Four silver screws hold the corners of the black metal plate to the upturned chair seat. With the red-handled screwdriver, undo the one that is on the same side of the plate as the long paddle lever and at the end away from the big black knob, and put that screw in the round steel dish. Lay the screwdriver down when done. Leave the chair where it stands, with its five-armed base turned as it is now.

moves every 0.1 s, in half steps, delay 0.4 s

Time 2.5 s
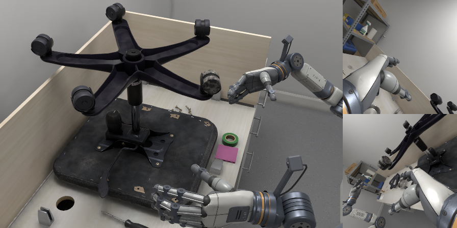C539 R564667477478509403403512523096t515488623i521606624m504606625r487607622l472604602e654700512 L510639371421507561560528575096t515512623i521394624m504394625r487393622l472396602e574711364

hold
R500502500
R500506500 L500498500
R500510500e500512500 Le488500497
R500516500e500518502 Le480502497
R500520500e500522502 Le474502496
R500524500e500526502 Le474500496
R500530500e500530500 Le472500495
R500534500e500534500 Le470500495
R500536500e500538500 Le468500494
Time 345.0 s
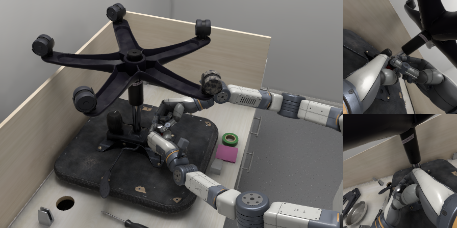C539 R498704480451552430417499556006t523531624i516561624m507545562r490543556l478542551e607699509 L501711497516496599599502484000t515434608i521455567m504460567r489468552l480471557e557695397

hold
R502510499t496515495i503485495 L500496498498504500500
R500502498t499501500i500498500 L502498499500506500500
R500498500t500498500i500502500 L502498500498504500500
R500498500t500497500i500504500 L502500500
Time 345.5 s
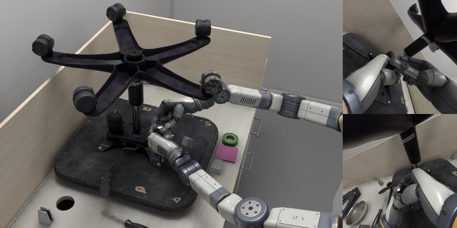C539 R498704480451552429417499556006t522532624i516561624m507545562r490543556l478542551e607699509 L500711497507497600600502493000t516434608i521455567m505460567r489468552l480471557e558700395

R500498498t498492500i500508500m500500502r500499502l500499501 L500500498
R500496498t494490500i499510500m500499505r500498504l500498503 L499498498
R500492498t493492500i499506500m500499506l501498506 L500496500
R500490500t495497500m500500506r500499506l500499504 L501494502498498500500
R500492500m500500506 L498496501501490502500
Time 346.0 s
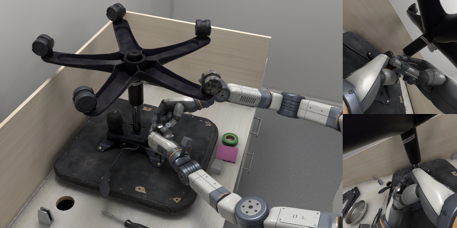C539 R498704480453553430417500556013t522527624i516566625m507545563r490543556l478542551e606698509 L500710497509496600600502491000t516434608i521455567m505460567r489468552l480471557e558699395

R500494500i500500501m500500505r500499504l500500502 L494500499502482507500e514528503
Rm500500502r500499503 L490500498501476506500e512522509
Rt499501500m500500502r500500502 L486500499500472502500e509510515
Rr500500502l500500501 L484502500500472500500e507500520
L484502500500472500500e506492524
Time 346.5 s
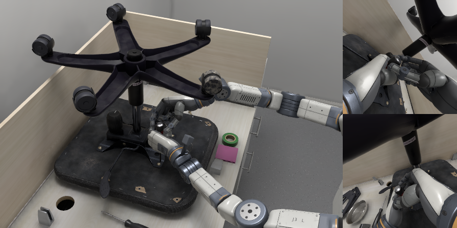C539 R498702480453553430417500556022t516521624i515572625m507544571r490541563l478540556e606697509 L499709497504496600600503496000t516434608i521455567m505460567r489468552l480471557e558700394

Rl501500501 L488500499498480500500
Rl501499501 L496500499498490500500
hold
hold
hold
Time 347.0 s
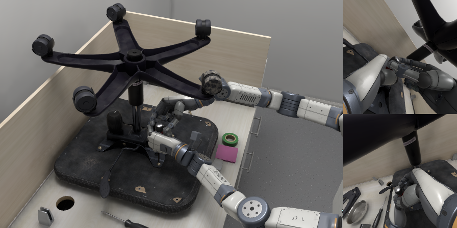C539 R498702480453553430417500556022t515521624i515572626m507544574r490540566l478540558e606697509 L495709497480495598598504520000t516434608i521455567m505460567r489468552l480471557e561703398

hold
hold
hold
R500498500
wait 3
L500502500
L500506500
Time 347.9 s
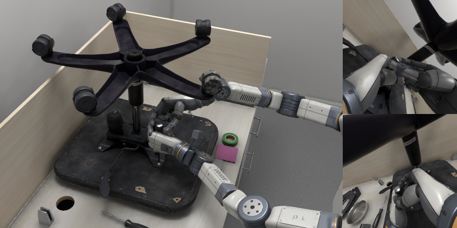C539 R498701480453553430417500556021t515521624i515572626m507544574r490540566l479539559e606697509 L494709497478496597597504522000t516434608i521455567m505460567r489468552l480471557e561702399

L500510500
L500512500
L502508500
L502504500
hold
hold
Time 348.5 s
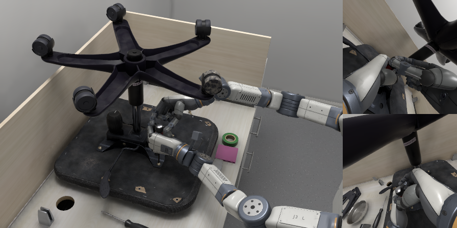C539 R498701480453553430417500556021t515521624i515572626m507544574r490540566l479539559e606697509 L494710497478496597597504522000t516434608i521455567m505460567r489468552l480471557e562703400

R502504499t500504501i500493500
R502508499
Rt500504500i500493499
Rt500506500i501493500
Rt500506500i501494500
Ri500499500
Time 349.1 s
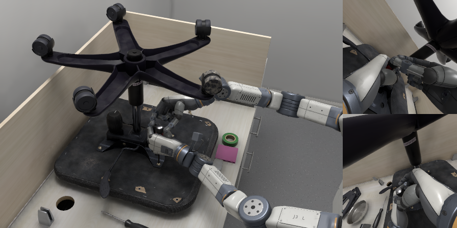C539 R498702480453553430417500556020t515522624i515571626m507544574r490540566l479539559e606698509 L494711497478496597597505522000t516434608i521455567m505460567r489468552l480471557e562703400

Rt500505500i500501499
Rt500506498i501490497
Rt501517494i503478493m500500497r500500497l500501498
Rt503527489i506468487l500500497
Rt503530487i506468485m500500497r500500497l501500497
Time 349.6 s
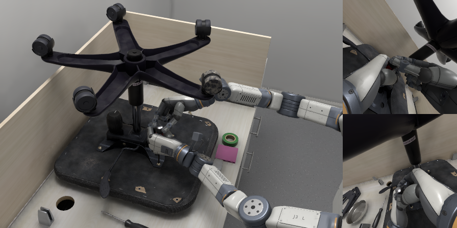C539 R498702480453553430417500556009t515529625i515564626m507544574r490540566l479539559e606698509 L495711497478496597597505522000t516434608i521455567m505460567r489468552l480471557e562703400

Ri506470486m500500497r500500497l501501498
Rm500500497r500500497l501501498
Rm500500497r500500497l500500498 L498500500
Rm500500497r500500497l500500498
R501504502
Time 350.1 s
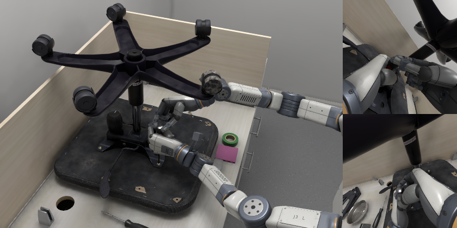C539 R498702480453553429417500556004t515533624i516560625m507544570r491540563l479539556e606698509 L495711497478496597597505523000t516434608i521455567m505460567r489468552l480471557e562703400

R501508502m500500497r500501497l500501498
R501514502
R501518502t503527488m500500497l500501498
R501522502m500501498r499501499
R501526504
R501528504
R501528504m500500499r500501499
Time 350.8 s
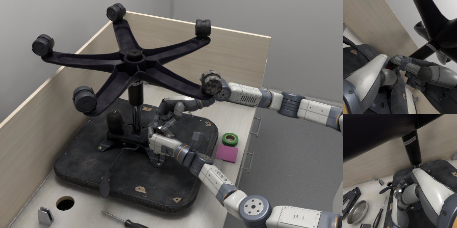C539 R498702480452552429417499556004t516533624i516560625m507544565r491541558l479541552e606698509 L495711497477496597597505523000t516434608i521455567m505460567r489468552l480471557e562703400

hold
hold
Lt504485488i500502503m500500506r500501507l502499507
Lm500499507
Lt504485488m501499507r501501507l502499507
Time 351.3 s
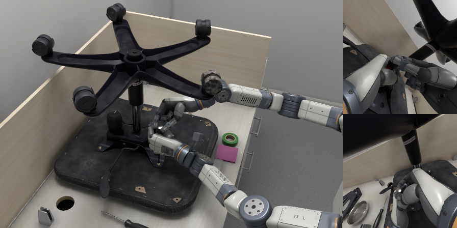C539 R499702480452551429417499556005t517533624i516560625m507545563r490542556l479541551e607699509 L495711497478496597597505523000t516434608i521455567m505460567r489468552l480471557e562703400

Li500502502m501499507r500502504l502498506
Li500503502m500502504l503499505
L498502501500502498500i499504501r500503502l503501502
hold
hold
hold
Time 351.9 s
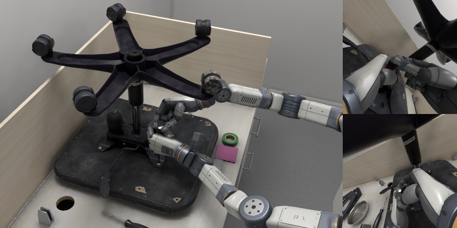C539 R499702480452551429417499556004t517533624i516560625m507545562r490542556l479541551e607699509 L495711497477496597597505523000t518434608i521456569m506460572r490469561l480470566e562703400

R500528502 L504500501495514495500
L510498502494528492500
L514494501495532495500
L514492501497530497500t502484487i500502502m500502503r499503502l503503500
L512492503499528498500t501484487i500503502l503504498e490486489
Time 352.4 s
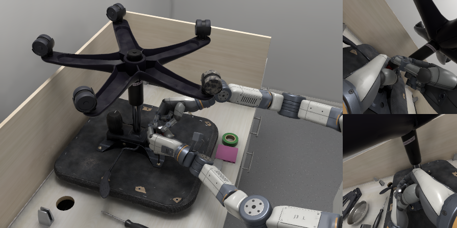C539 R498702480451551429417499556004t517533624i516560625m507545562r490542556l479541551e607699509 L495711497481498598598504519000t517435608i521456569m505461573r490472562l481471568e561703399

L509492504499524498500i500503501r499503502l503504498
L503494505497516497500t500484486i500504500m500502503r500502503l504503497
Ll505502496
Rt500531487i505475488r500501499 L497494505t499483486i499504499l505500495
L497494505495500495500
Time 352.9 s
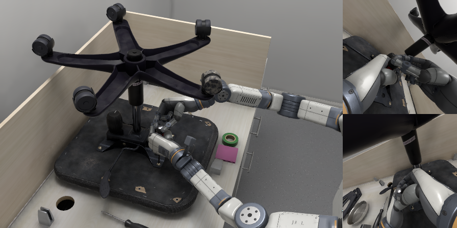C539 R498702480451551429417499556006t518530624i517557624m507545562r490542556l479541551e607699509 L500711496504498600600503496000t517435608i521456569m505463573r490474564l481474569e559703394

hold
hold
Lt501490493i500502503m501501504l502498499
Lt497517510i500503501r500498503l500496501
Lt496525513i500504500
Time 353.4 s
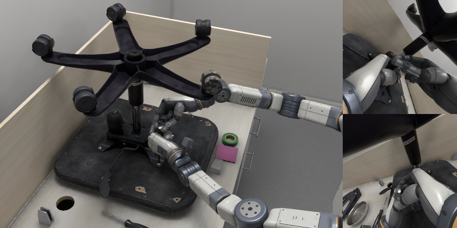C539 R498702480451551429417498556006t519530624i516557624m507545562r490543556l479541551e607699509 L500711496509498600600503491000t516435609i521457569m504463574r491475565l482475569e558699394

Lt495527512i500505499m501501503l500496501
Rt499532487 Lt495523507i500505498l501497499
Lt497506502i500504500l502499497
Lt498498500i500502503l504501495
hold
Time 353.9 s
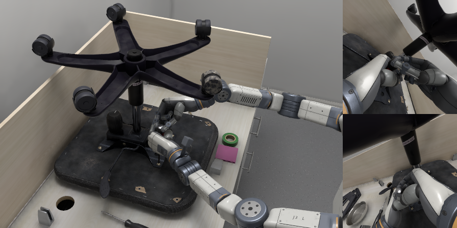C539 R498702480451551429417498556006t518530624i516557624m507545562r490543556l479541551e607699509 L500710497509498600600503491000t514453619i521460571m505465577r491474568l480471571e558699394

Lt510499501i499498506l505502499
Lt513501501i499499504l505502499
Ll506502498
Lt509500500l506502499
Lt503514502i500501494m500500494r499497499l503498496
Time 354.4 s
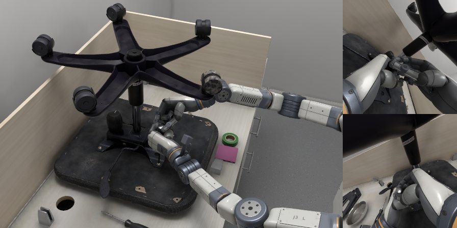C539 R499702480451551429417498556006t518530624i516557624m507545562r490543556l479541551e607699509 L500710497509499600600502491000t511464623i520464573m505465577r491473568l481470567e557698394

Lt503511500m500501492l502498496
Lt503495499i500501494m500500493r499497498
Lt501474494i500499496m500499495r499497498
Lt497471491m500498497r499498498l502500498
Lt497470486i501498497m500498497r499498498
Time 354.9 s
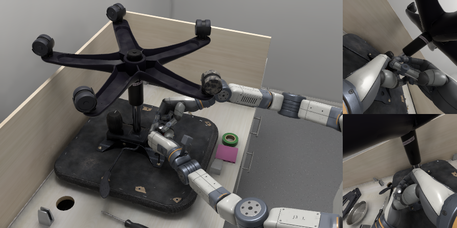C539 R499702480451552430417499556006t518530624i516557624m507545562r490543556l479541551e607699509 L500710497510499600600502490000t523471625i520463573m506465574r492472567l482472567e557698394

Lt499472483i501499497m500497498r499498497l502500498
Lt500475480i501499496m500497497r499498497
Lt501477479i501500495r499498497
Lt503479479i500500494r499497498
Lt504480481i499500494m499498497r500497498
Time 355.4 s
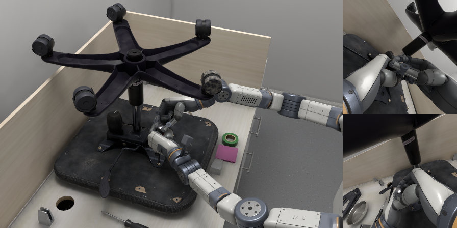C539 R498702480451551429417499556006t518530624i516557624m507545562r490543556l479541551e607699509 L500710497510499600600503490000t519444615i520461569m506464567r491468564l482470564e557698394

hold
hold
Lt502481482i500500494m501497497r499498497
Lr498498497
L496504501t501481481
Li500500494r498498497
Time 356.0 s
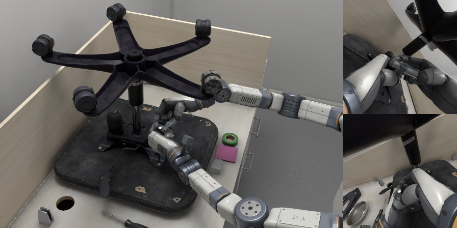C539 R498702480451551429417498556005t518530624i516557624m507545562r490543556l479541551e607699509 L500710497509499600600503491000t518437606i520460568m505463567r491465561l482470564e557698394

L496504501t502482481
Rt498530487i505473487
hold
hold
R502528499501494494500 L497508497496500501500
R500530498501490494500 L495512495491498504500
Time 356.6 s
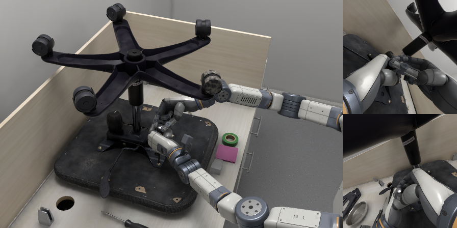C539 R498702480451551430417498556005t518532624i516558625m507545562r490543556l479541551e607699509 L500710497509500600600503491000t517436604i520460568m506463566r490465560l482470563e558698395

R500530498501488494500 L494516492488498505500
R499532496501488494500 L490518489488496505500t501482481i500499495m499497498r500497499l502500499
R499534496502488492500 L489520487488496505500r501497499
R499534496502488492500t500529488i504472486 L487522485488498507500t502482480i499499494m498497498r501496499l502499498
R499534496504486493500 L486524480485498509500r500496499l501499498
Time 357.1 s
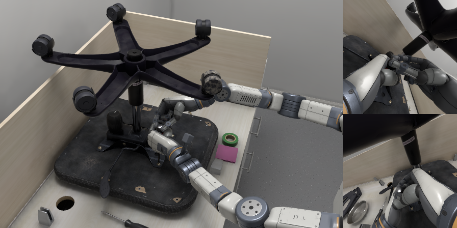C539 R498703481453551428416498554005t519532624i517559625m507545562r490543556l479541551e606699509 L500711498507503600600504493000t517436603i521459567m506463566r490465560l482470563e558699395

R499534496504486493500 L485526478485496509500m498497499r499497499l501499498
R499534496502486492500 L487526476485496509500t502483481i498499495r498497499
R499534494502486492500 L486528472485498511500
R499534494502486492500 L487530470485500511500i500502496m501497498r498497498
R500534492502486492500 L485530468487500511500t503484481i501502496r497498498
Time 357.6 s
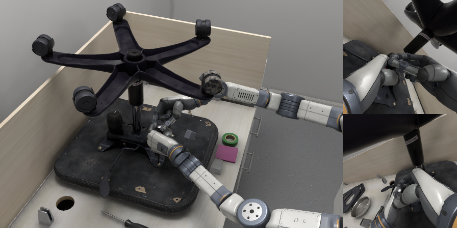C539 R498703481459551425411498546003t520534624i517561625m507545562r490543556l479541551e604698508 L498712498502511599600508497000t516435601i521457566m505464567r492466562l482470562e559701396

L484528465489500510500
Lt503484480m500497497r497497499
Li499501495m499498497r497497499
Lt503485480i498500495m497498497r497497500
hold
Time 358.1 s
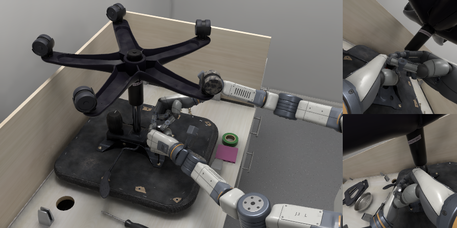C539 R498703481466552421407497538003t520535624i517561625m507545562r490543556l479541551e601697505 L497714498496520598599513501000t517434600i522457566m506465568r492469564l483471564e557696396

R499534496502492492500 L478524470496490507500
R497536495502486492500 L473524467494474509500e496508485
R497536497502484492500 L469524468494468509500i499502497m500497499r500497498e501514494
R494536499502482492500 L462524468491460510500t503485480i499501496m501496499e512520511
R494536499504474493500 L455524464489446510500m501496500e526528535
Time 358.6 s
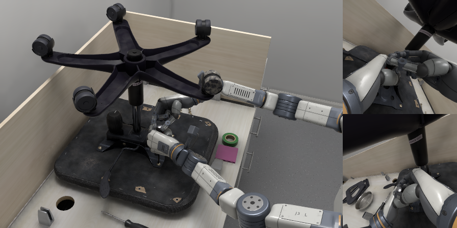C539 R498703480467552421407497537003t521535624i517561625m507545562r490543556l479541551e601697505 L497714497495520598599512503000t517434599i521457566m505466568r491469564l482472565e557695396

R495536497504470493500 L454526460487438509500i499500495e540530555
R497538497504478493500 L459526459485444509500t503485479r498497499e545518560
R499538498504486493500 L463528458486452507500i498499495m499496501e547506567
L470530462486464505500
L476530465485480504500
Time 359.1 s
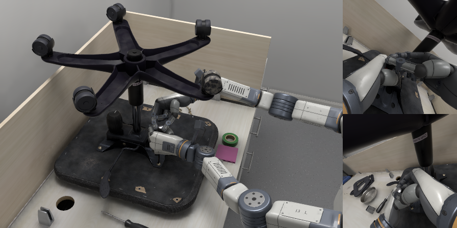C539 R498703480479551417403497523004t521532624i517558624m507545562r490543556l479541551e596694501 L493714496467520592594511532000t518435598i521457566m506466568r492469564l483471565e560698401

R497536503503500495500
R495536503
hold
hold
L481526475491498504500
